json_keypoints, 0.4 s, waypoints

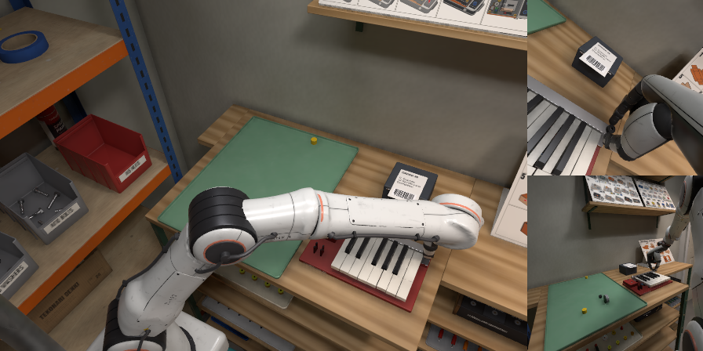R 565 -487 947, -2 -1 -100, 100 -7 -2, 9, tips 22 45 176, 24 86 178, 9 63 99, -14 58 88, -31 58 79. Base. Camera -86 -450 1801, 58 38 -71, 47 -88 -9
{"arm": {"points": [566.6, -485.9, 1066.7, 550.4, -486.0, 946.9, 578.8, -488.0, 946.5], "thumb": [22.1, 44.7, 176.0], "index": [23.7, 85.6, 178.3], "middle": [9.5, 63.5, 99.1], "ring": [-14.2, 58.0, 88.4], "little": [-30.9, 58.2, 79.3]}, "base": [0.0, 0.0, 0.000]}

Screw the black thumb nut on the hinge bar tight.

{"arm": {"points": [566.7, -486.0, 1066.8, 554.7, -486.4, 947.0, 574.6, -487.8, 946.6], "thumb": [8.4, 55.2, 176.4], "index": [36.6, 75.4, 178.2], "middle": [9.4, 63.4, 98.6], "ring": [-14.3, 57.9, 88.4], "little": [-30.5, 58.3, 79.4]}, "base": [-0.1, -0.1, 0.000]}
